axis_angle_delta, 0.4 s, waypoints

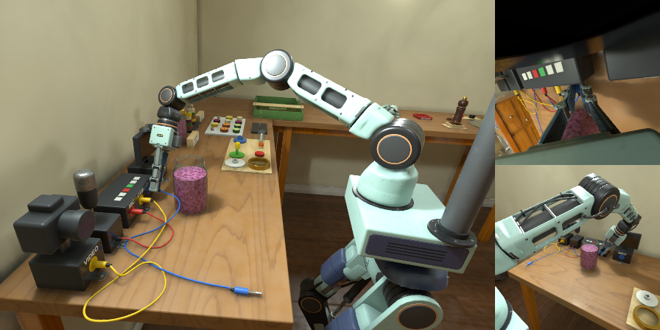R 684 -2 47, 3 49 -87, 13 -87 -48, 12. Base. Camera 278 697 489, 15 -89 -42, -98 -19 6

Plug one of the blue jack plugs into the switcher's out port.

position: 0.0 -0.1 0.0; gripper: 3.0
base: 0.0 0.0 0.0
